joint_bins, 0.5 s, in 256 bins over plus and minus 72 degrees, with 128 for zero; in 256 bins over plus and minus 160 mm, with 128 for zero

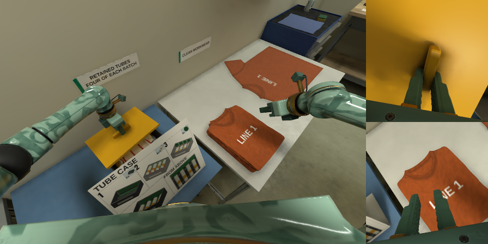R joints 26 76 -43 119 67 -58 51, 442 -358 321, 57 13 -81, 20 -98 -2, 22. L joints 47 32 -57 70 91 -101 14, 482 248 178, -7 -8 -99, -71 -69 11, 13. Torso joints 557. Base. Camera 90 -6 765, 58 -5 -81, -8 -100 0

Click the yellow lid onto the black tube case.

128 128 128 128 128 128 128 50 125 120 129 106 122 140 110 0 128 128 128 128
